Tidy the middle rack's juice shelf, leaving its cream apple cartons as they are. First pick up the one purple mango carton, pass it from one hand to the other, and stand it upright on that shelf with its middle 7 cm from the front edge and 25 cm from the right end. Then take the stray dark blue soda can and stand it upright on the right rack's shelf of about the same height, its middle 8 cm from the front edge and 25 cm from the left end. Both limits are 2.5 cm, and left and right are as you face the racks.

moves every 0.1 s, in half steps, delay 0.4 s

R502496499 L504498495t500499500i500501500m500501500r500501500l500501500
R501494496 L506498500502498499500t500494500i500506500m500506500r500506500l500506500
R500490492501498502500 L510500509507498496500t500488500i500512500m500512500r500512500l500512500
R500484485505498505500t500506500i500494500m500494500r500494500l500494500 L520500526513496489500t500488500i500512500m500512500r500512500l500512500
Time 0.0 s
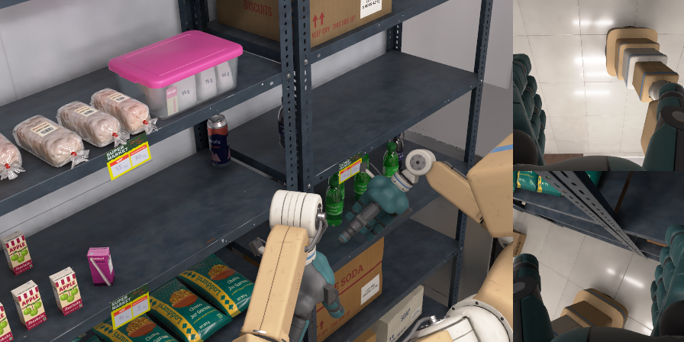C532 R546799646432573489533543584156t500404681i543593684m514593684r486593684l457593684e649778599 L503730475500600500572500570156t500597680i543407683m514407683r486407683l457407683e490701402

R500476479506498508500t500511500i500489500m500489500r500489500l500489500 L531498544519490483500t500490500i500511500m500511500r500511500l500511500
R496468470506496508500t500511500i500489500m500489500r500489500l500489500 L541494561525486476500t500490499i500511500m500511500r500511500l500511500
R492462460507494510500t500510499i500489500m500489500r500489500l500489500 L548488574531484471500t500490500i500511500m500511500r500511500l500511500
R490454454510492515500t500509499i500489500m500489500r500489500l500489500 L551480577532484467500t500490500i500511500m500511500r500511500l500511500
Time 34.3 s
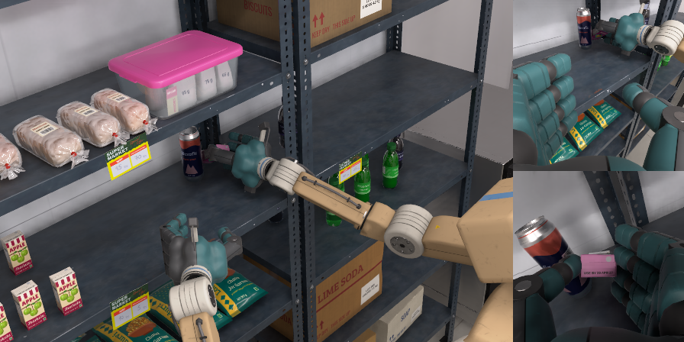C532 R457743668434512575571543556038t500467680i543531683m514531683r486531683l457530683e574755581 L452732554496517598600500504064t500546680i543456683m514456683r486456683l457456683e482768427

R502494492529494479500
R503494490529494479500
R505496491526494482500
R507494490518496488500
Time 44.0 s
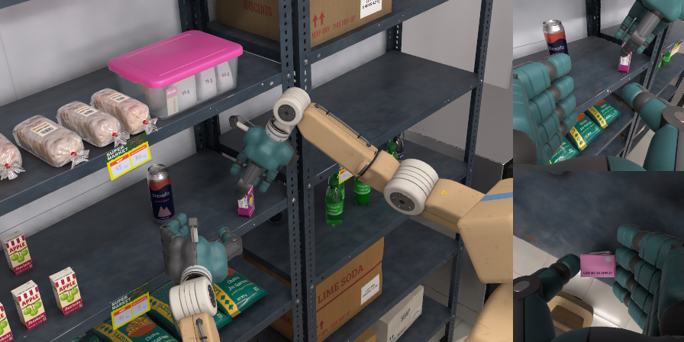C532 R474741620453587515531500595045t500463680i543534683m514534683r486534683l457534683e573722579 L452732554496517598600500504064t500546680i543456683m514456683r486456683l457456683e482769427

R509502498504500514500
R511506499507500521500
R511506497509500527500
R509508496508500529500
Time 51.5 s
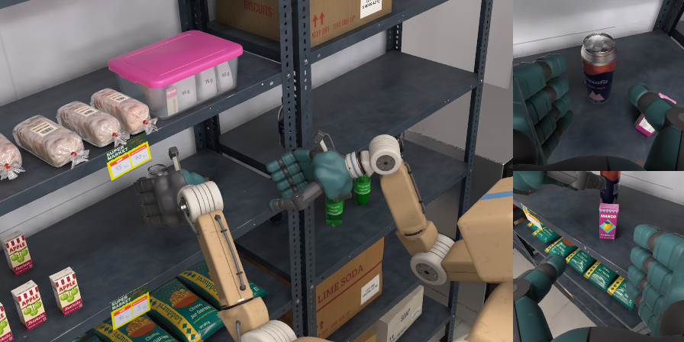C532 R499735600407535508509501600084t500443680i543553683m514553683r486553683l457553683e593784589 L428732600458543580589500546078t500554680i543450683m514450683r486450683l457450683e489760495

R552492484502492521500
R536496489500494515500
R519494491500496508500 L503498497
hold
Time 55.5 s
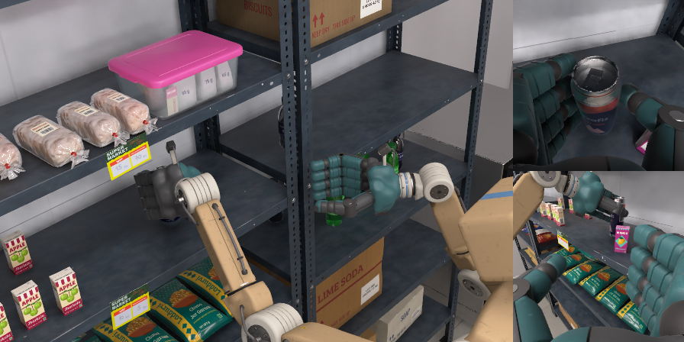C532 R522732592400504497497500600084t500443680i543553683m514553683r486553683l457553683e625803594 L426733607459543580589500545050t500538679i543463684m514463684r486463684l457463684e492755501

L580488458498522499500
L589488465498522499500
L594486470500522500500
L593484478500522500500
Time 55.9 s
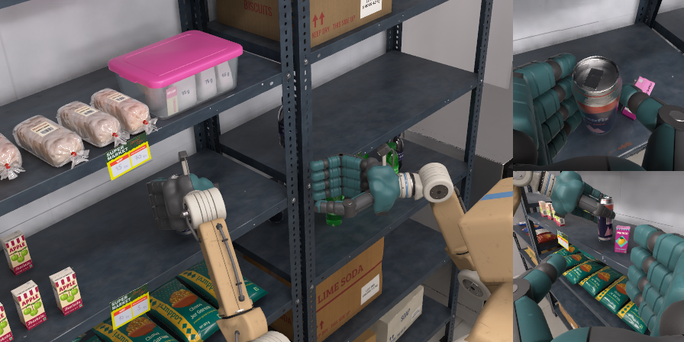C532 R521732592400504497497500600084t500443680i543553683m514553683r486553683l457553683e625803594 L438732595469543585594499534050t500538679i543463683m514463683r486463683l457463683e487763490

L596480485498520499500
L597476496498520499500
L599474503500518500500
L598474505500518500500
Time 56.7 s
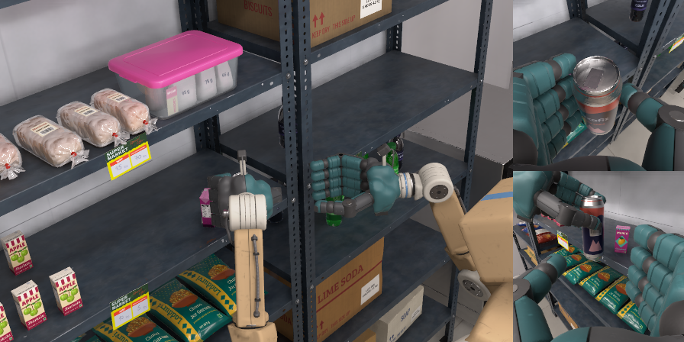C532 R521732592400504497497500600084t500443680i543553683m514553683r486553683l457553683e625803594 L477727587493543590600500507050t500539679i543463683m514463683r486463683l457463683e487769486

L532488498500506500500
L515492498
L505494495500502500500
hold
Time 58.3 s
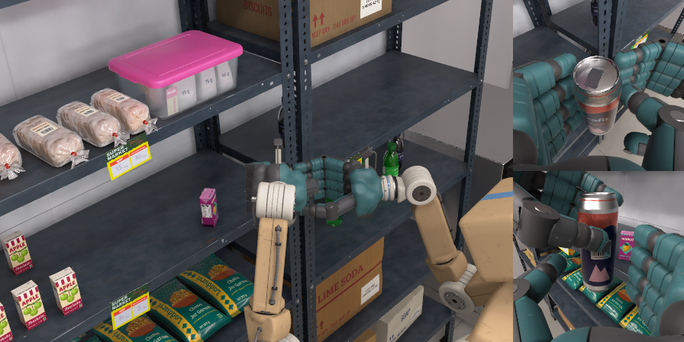C532 R509732589400503497497499600084t500443680i543553683m514553683r486553683l457553683e610804584 L497722589505543590600500495050t500539679i543463683m514463683r486463683l457463683e492768495

Rt500505500i500500501m500495500r500495500l500495500
R502496499500500500500t500505500i500502500m500502500r500502500l500495500
Rt500501500i500499500m500499500r500499500l500499500
Rt500508498i500496499m500496499r500496499l500496499
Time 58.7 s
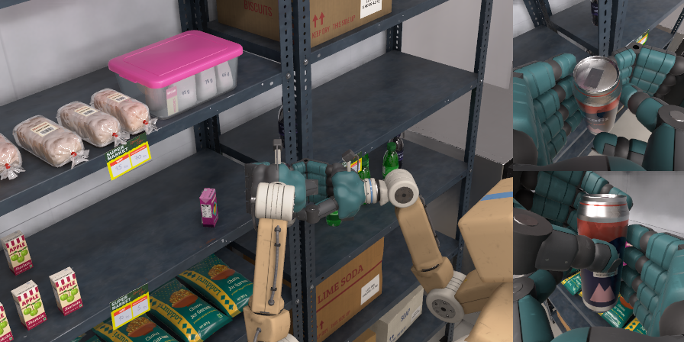C532 R500732588400503497497498600063t500453680i543542683m514542683r486542683l457542683e601804576 L497722588505543590600500495050t500539679i543463683m514463683r486463683l457463683e492768495

Rt500517496i500491499m500491499r500491499l500491499
Rt500527492i500487498m500487498r500487498l500487498
Rt500522494i500489498m500489498r500489498l500489498 L504496501t500488498i500506499m500506499r500507499l500506499
Ri500488498m500488498r500488498l500488498 Lt500496500i500502500m500502500r500502500l500502500
Rt500519495i500489498m500489498r500489498l500489498 Lt500501500i500499500m500499500r500499500l500499500
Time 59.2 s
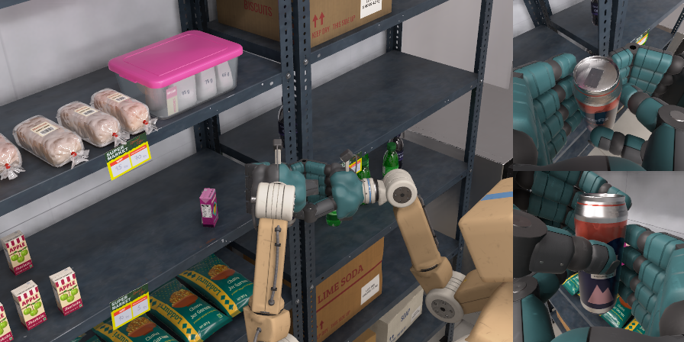C532 R500732588400503497497499600055t500458680i543539684m514539684r486539684l457539684e600803576 L497722588505543590600500495050t500539679i543463683m514463683r486463683l457463683e491768495

Rt500518496i500490498m500490498r500490498l500490498 Li500499500m500499500r500498500l500499500
Rt500517496i500491498m500491498r500491498l500491498 Lt500501500i500498500m500498500r500498500l500498500
Rt500516496 Lt500502500i500498500m500498500r500497500l500498500
Rt500515496 Lt500505500i500496500m500496500r500495500l500496500
Rt500515497 Lt500506500r500495500
Ri500492499m500492499r500492499l500492499 Lr500497500
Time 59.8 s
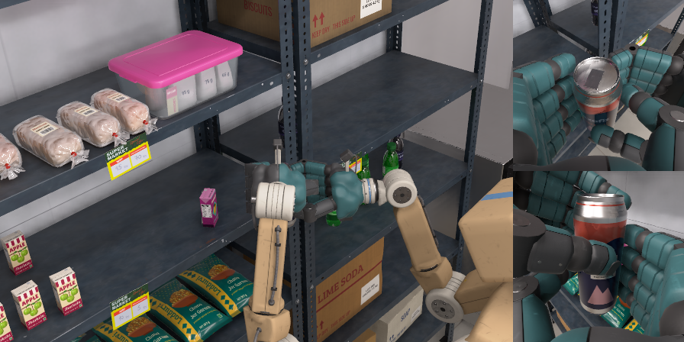C532 R500732588400503497497499600050t500461680i543538684m514538684r486538684l457538684e600803576 L497722589505543590600500495054t500541680i543461684m514461684r486461684l457461684e492768495

Lt500503500
Lt500503500i500498500m500498500r500498500l500498500
L503494490t500508500i500492500m500492500r500492500l500492500
R504494499t500514497i500493498m500493498r500493498l500493498 L502488480t500512500i500488500m500488500r500488500l500488500
R509494507500502500500 L498482464
R515496519500504500500 L493478450
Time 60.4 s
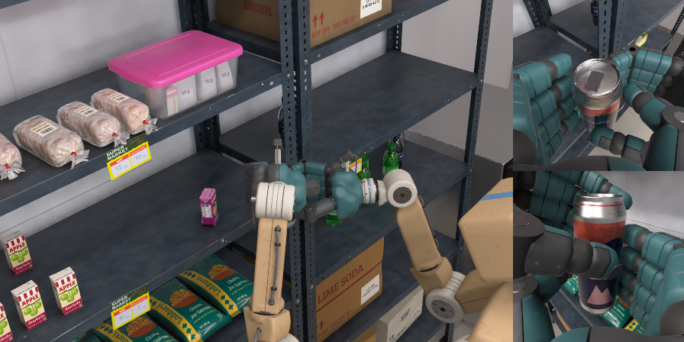C532 R500732588400503497497499600051t500460680i543537684m514537684r486537684l457537684e600803576 L497722589505543590600500495062t500546680i543457684m514457684r486457684l457457684e492768495

R528496541500508500500 L482482437498498499500
R539496561500512500500 L468488429496494499500
R549496578500516500500t500516497 L452500426496492501500
R554498590500520500500 L444512426496490501500
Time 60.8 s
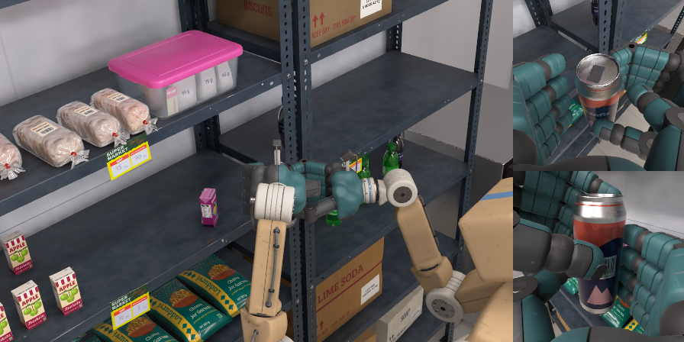C532 R500732589400503497497499600051t500460680i543537683m514537683r486537683l457537683e601803577 L496720585505543590600500495081t500554680i543448684m514448684r486448684l457448684e489767491

R555498592499520502500 L443518430496490501500
R557496593499520502500 L449516438496490499500
R560496591500520500500 L462510456496492499500
R564496589500518500500 L478506473
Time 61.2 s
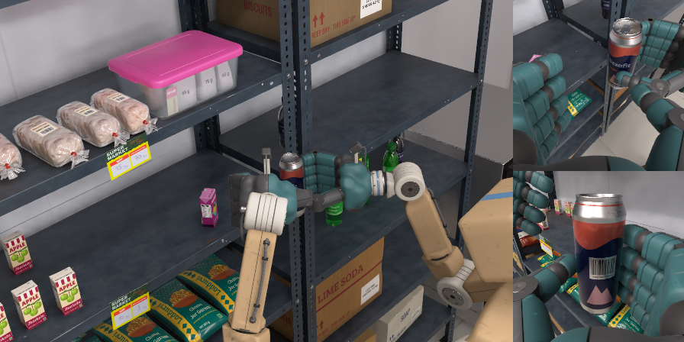C532 R507732602400504506506499600051t500460680i543537683m514537683r486537683l457537683e612802588 L489718570501544590600500499086t500557680i543446683m514446683r486446683l457446683e480761473

R569496586500518500500 L493502490499498502500
R575496581499520502500
R576494577499520502500
R576494575502518501500 L503496497
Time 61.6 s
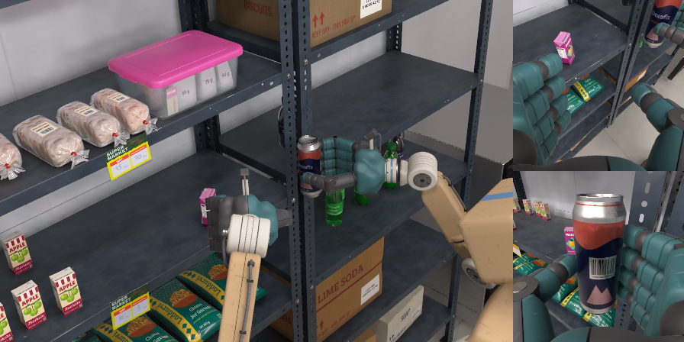C532 R519732622402504520520499598051t500460680i543537683m514537683r486537683l457537683e631797601 L477722557495546588600499506086t500557680i543446683m514446683r486446683l457446683e476758451

R577494574502518501500
R577496574500518500500
R574496577500518500500 L501498496
R570496578502520501500
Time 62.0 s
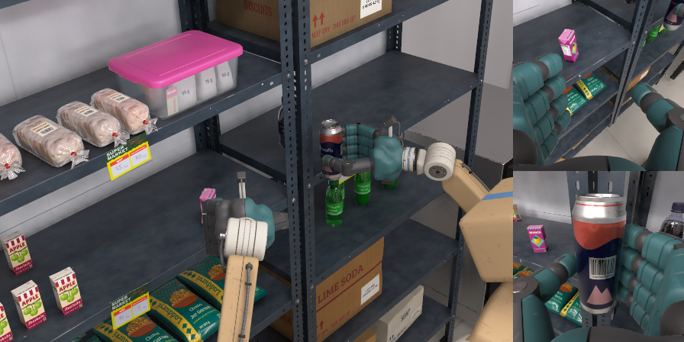C532 R534732641406504533533500594051t500460680i543537683m514537683r486537683l457537683e654789609 L476723556494547588600500507086t500557680i543446683m514446683r486446683l457446683e476758448

R560496581502522501500
R550494582500522500500
R534494578500520500500
R520494570502518501500
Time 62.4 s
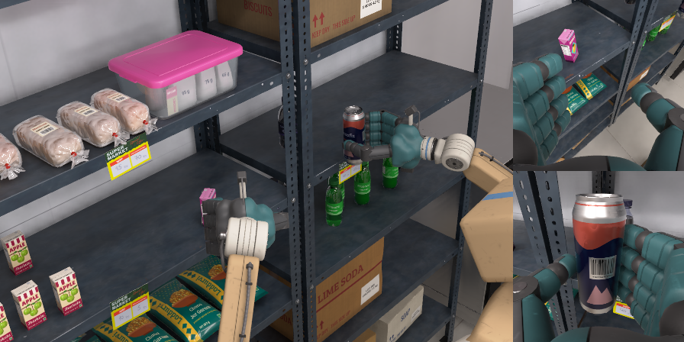C532 R550732658410504544544500590051t500460680i543537683m514537683r486537683l457537683e676776611 L476722556494547588600500507086t500557680i543446683m514446683r486446683l457446683e476758448

R511496549502516501500
R507496527500510500500
R504494509500506500500
hold
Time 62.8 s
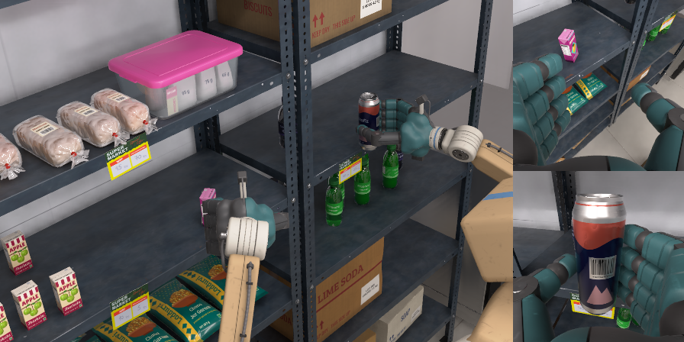C532 R561732677418504557557500582051t500460680i543537683m514537683r486537683l457537683e682770611 L476723556493547588600500507086t500557680i543446683m514446683r486446683l457446683e476758448

hold
hold
hold
hold
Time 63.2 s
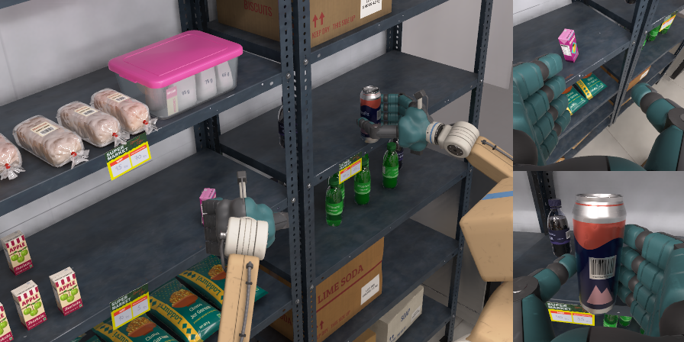C532 R563732686423504563563500577051t500460680i543537683m514537683r486537683l457537683e679772612 L476723556494547588600500507086t500557680i543446683m514446683r486446683l457446683e476758448

R500494494 L498498493
R498492491
L498498493
hold
hold
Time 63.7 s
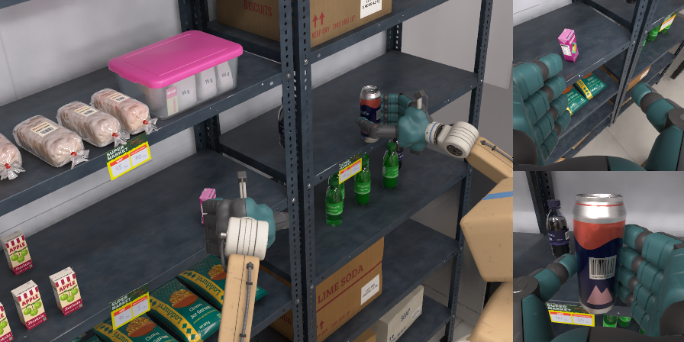C532 R562732686423504564564500577051t500460680i543537683m514537683r486537683l457537683e678772612 L476723556493547588600500507086t500557680i543446683m514446683r486446683l457446683e476758448

hold
R497496503
R489498509
R476500520
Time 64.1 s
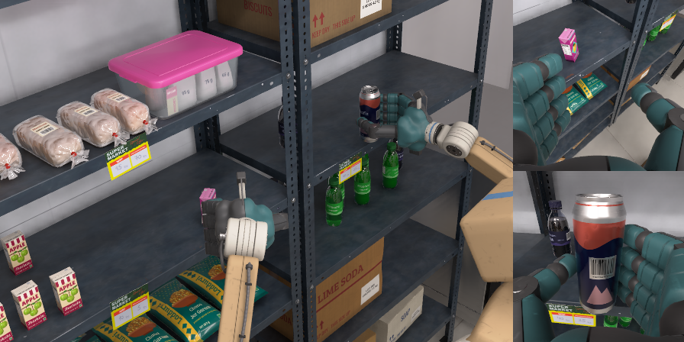C532 R562732685423504564564500577051t500460680i543537683m514537683r486537683l457537683e678772612 L476723556494547588600500507086t500557680i543446683m514446683r486446683l457446683e476758447

R465502530
R454504537
R449508542
R452510538 L500496494
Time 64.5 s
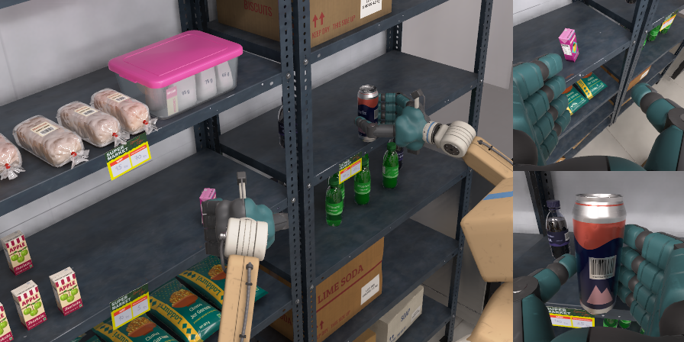C532 R560733687423504564564500577051t500460680i543537683m514537683r486537683l457537683e675774613 L476723556493547588600500507086t500557680i543446683m514446683r486446683l457446683e476758447

R460514530
R474514520
R485514510
R495512505
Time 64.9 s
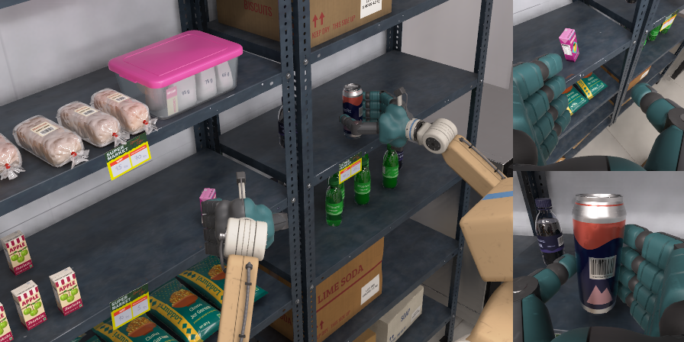C532 R550735697423504563563500577051t500460680i543537683m514537683r486537683l457537683e659778614 L476723556493547588600500507086t500557680i543446683m514446683r486446683l457446683e476758447

R498510499t500512498i500495499m500495499r500495499l500495499
R501504498t500504500i500498500m500498500r500498500l500498500
R501498496t500499500i500501500m500501500r500501500l500501500
R501498496t500499500
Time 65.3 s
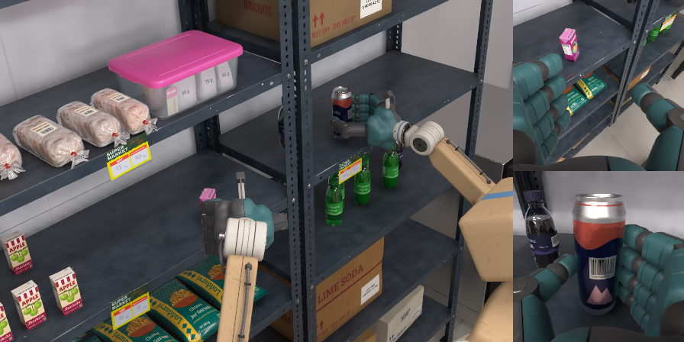C532 R544740702423504563563500577051t500460680i543537683m514537683r486537683l457537683e650780614 L475723555493547588600500507086t500557680i543446683m514446683r486446683l457446683e476758447

Rt500498500i500502500m500502500r500502500l500502500
Rt500498500i500503500m500503500r500503500l500503500
Rt500494500i500506500m500506500r500506500l500506500
Rt500492500i500507500m500507500r500507500l500507500
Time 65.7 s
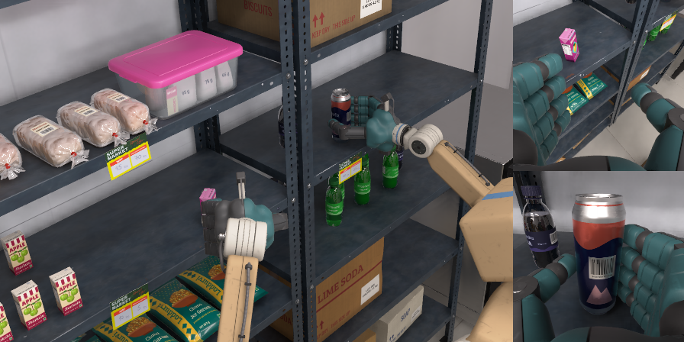C532 R544741702423503564564500577054t500459680i543538683m514538683r486538683l457538683e649782613 L476723555494547588600500507086t500557680i543446683m514446683r486446683l457446683e476758447

hold
R503498497
R505498497t500498500i500502500m500502500r500502500l500502500
hold
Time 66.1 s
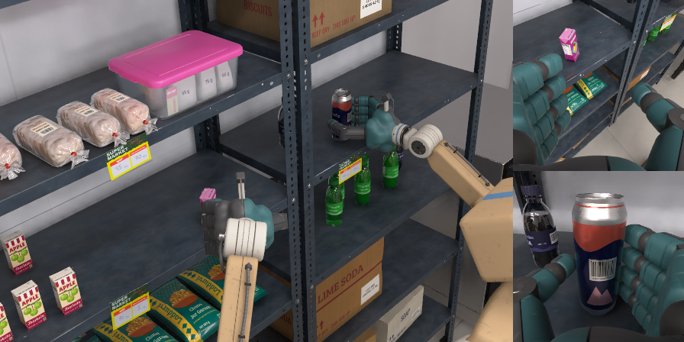C532 R543741702423503564564500577061t500456680i543542683m514542683r486542683l457542683e649782613 L475723555494547588600500507086t500557680i543446683m514446683r486446683l457446683e476758447

hold
hold
R506494493
R512492487t500497500i500503500m500503500r500503500l500503500
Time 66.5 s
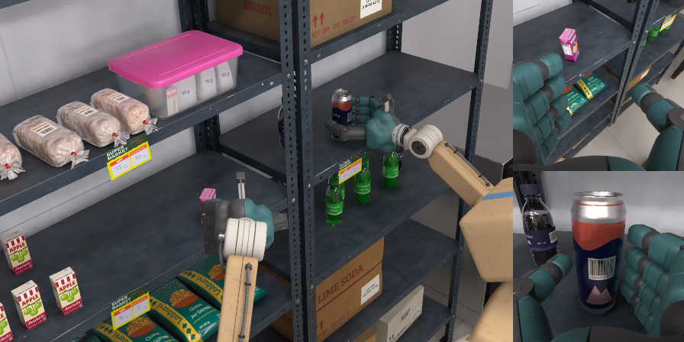C532 R544741702423504564564500577069t500451680i543546683m514546683r486546683l457546683e649782613 L475723555494547588600500507086t500557680i543446683m514446683r486446683l457446683e476758447

R520490479t500491500i500508500m500508500r500508500l500508500
R530488473t500486500i500513500m500513500r500513500l500513500
R543484466t500488500
R553480459
R559478452
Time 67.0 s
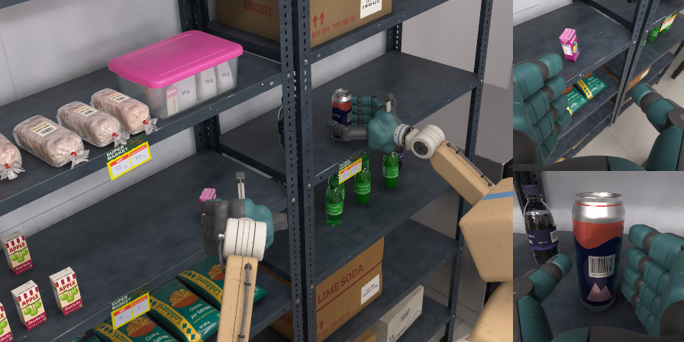C532 R545741701423504564564500577072t500450680i543548683m514548683r486548683l457548683e651782613 L475723555494547588600500507086t500557680i543446683m514446683r486446683l457446683e476758447

R560476448
R557476452
R549480458502498501500
R534486468
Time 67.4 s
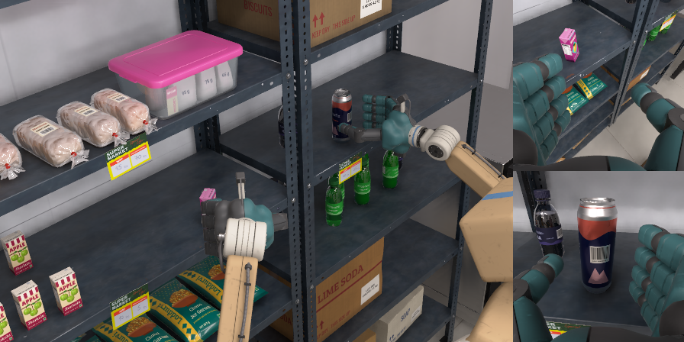C532 R555738693423504564564500577095t500439680i543559683m514559683r486559683l457559683e663781613 L476723555494547588600500507086t500557680i543446683m514446683r486446683l457446683e476758447

R520488479
R510492488
hold
R503496497
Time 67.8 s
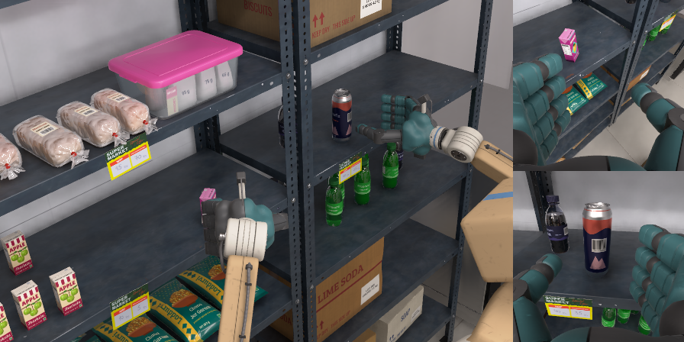C532 R566735684423503564564500577096t500437680i543560683m514560683r486560683l457560683e683772610 L476723555494547588600500507086t500557680i543446683m514446683r486446683l457446683e476758447

hold
hold
hold
hold
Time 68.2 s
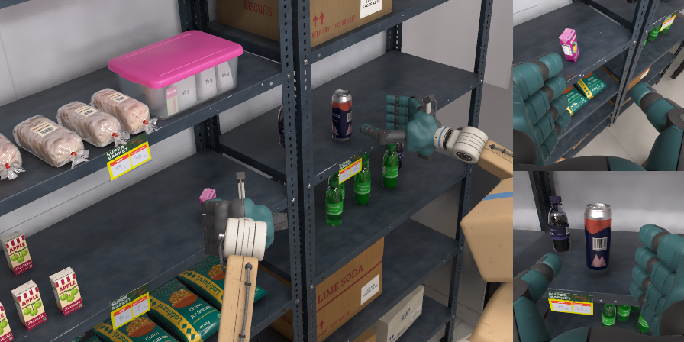C532 R568734682423503563563500577096t500437680i543560683m514560683r486560683l457560683e687768610 L475723556494547588600500507086t500557680i543446683m514446683r486446683l457446683e476758448

hold
hold
hold
hold
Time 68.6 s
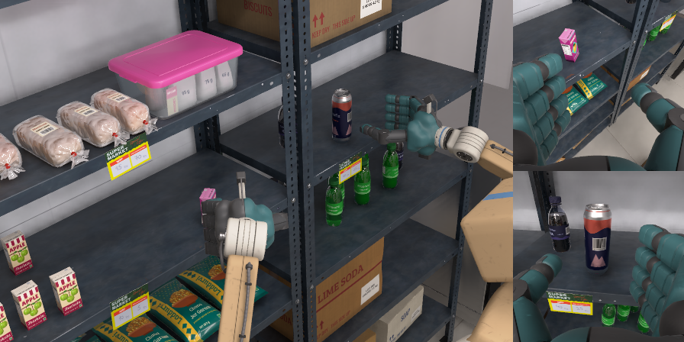C532 R568734683423503563563500577096t500437680i543560683m514560683r486560683l457560683e688768609 L476723555494547588600500507086t500557680i543446683m514446683r486446683l457446683e476758447

hold
hold
hold
hold
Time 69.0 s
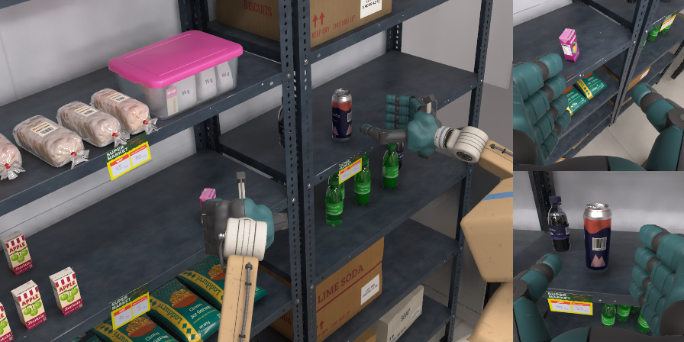C532 R568734683423503563563500577096t500437680i543560683m514560683r486560683l457560683e688768609 L476723556494547588600500507086t500557680i543446683m514446683r486446683l457446683e476758448

hold
hold
hold
hold
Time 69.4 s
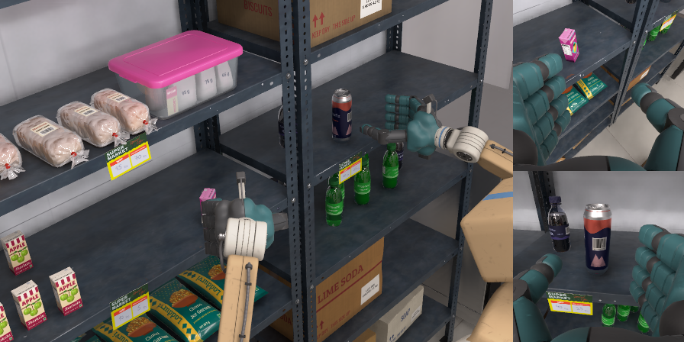C532 R568734683423503563563500577096t500437680i543560683m514560683r486560683l457560683e688768609 L476723556494547588600500507086t500557680i543446683m514446683r486446683l457446683e476758448

done
